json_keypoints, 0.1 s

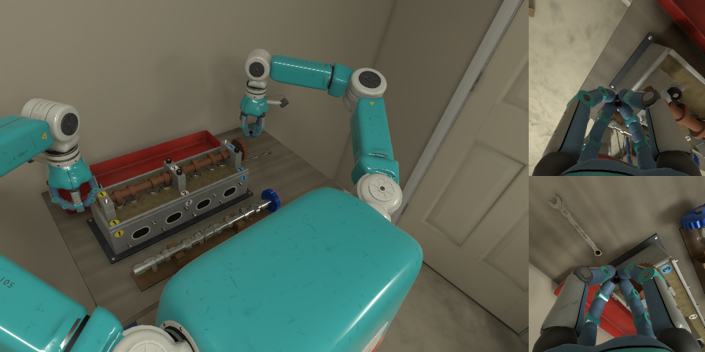R 500 -306 173, 0 0 -100, -14 99 0, 11, tips 0 -12 123, 11 0 123, 0 12 124, -12 0 123. L 484 205 167, 0 0 -100, 98 -20 0, 9, tips 0 12 123, 12 0 123, 0 -10 123, -12 0 123. Base. Camera -132 300 732, 52 -57 -64, -66 -74 12
{"right": {"points": [500.8, -306.5, 293.1, 502.3, -321.4, 173.0, 498.1, -291.0, 173.1], "thumb": [0.0, -12.2, 123.2], "index": [11.0, 0.0, 123.2], "middle": [0.0, 11.9, 123.6], "ring": [-11.7, 0.0, 122.9]}, "left": {"points": [483.5, 204.9, 287.4, 498.1, 202.2, 167.4, 469.8, 208.0, 167.4], "thumb": [0.0, 12.4, 123.3], "index": [11.9, 0.0, 123.1], "middle": [0.0, -9.9, 123.1], "ring": [-12.4, 0.0, 123.5]}, "base": [0.0, 0.0, 0.000]}

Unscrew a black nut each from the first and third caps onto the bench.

{"right": {"points": [497.4, -319.3, 277.6, 494.9, -329.8, 157.6, 498.8, -310.1, 157.5], "thumb": [0.0, -6.1, 121.1], "index": [5.3, -1.0, 120.5], "middle": [-2.0, 3.9, 119.6], "ring": [-4.7, -1.0, 119.9]}, "left": {"points": [485.6, 213.2, 273.9, 494.5, 208.2, 153.9, 477.3, 218.4, 153.9], "thumb": [0.0, 6.3, 120.2], "index": [6.9, -2.0, 121.0], "middle": [0.0, -1.8, 118.9], "ring": [-7.3, -1.0, 121.5]}}
